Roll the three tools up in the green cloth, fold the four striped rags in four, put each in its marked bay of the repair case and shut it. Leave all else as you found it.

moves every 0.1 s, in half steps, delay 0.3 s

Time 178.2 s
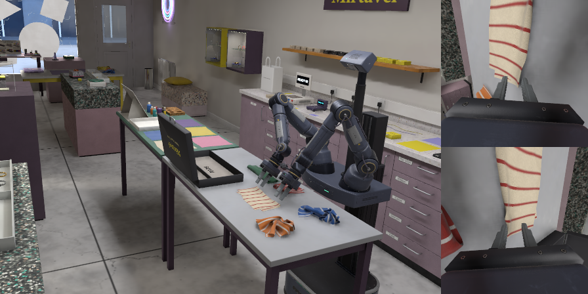C518 R561721790445579474429439466030e591618861 L581720747445580474572561534030e652605755

R480466497514500471500 L489468485514500469500e510522416
R476468494514498469500 L485468483516502467500
R476470494516498467500 L483470483516502467500
R476470494516500467500 L481470483516500469500
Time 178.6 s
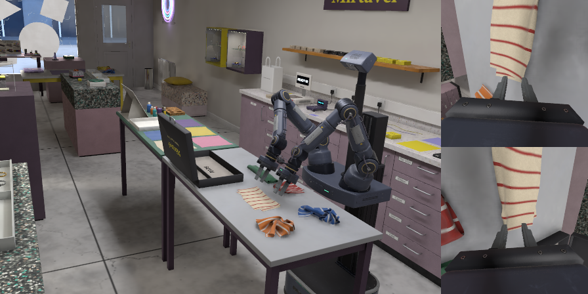C518 R559714790458589481419454463030e594615864 L580714746459589479580546538030e657604749

R476470496514500469500 L483470483514500471500
R478474497512500475500 L485474485514500475500
R482478497509500479500 L489478487511500479500
R488482497509500483500 L491482487507500482500
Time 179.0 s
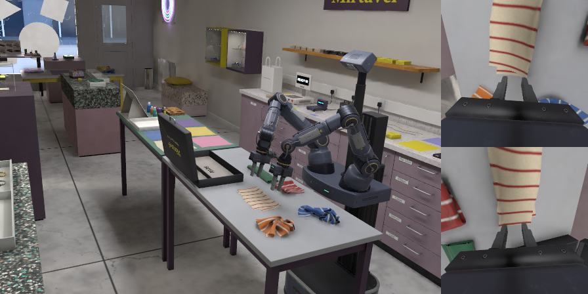C518 R554707789481598491412479458030e589620863 L576707742481598490588521542030e654610737

R492488499507500488500 L495488492505500486500
R498492500
hold
R502498502
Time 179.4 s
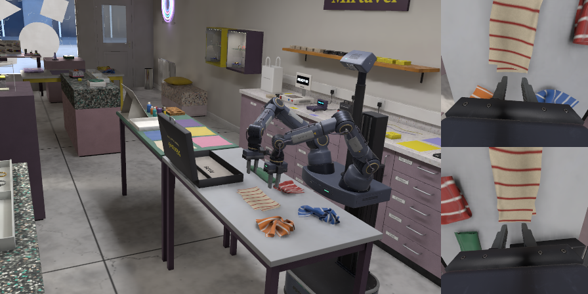C518 R550703789496600498410496458030e585626858 L573703739496600498590505543030e648616735

R502500502500500500500
B500502500
B498509500
L502498500 B496520500
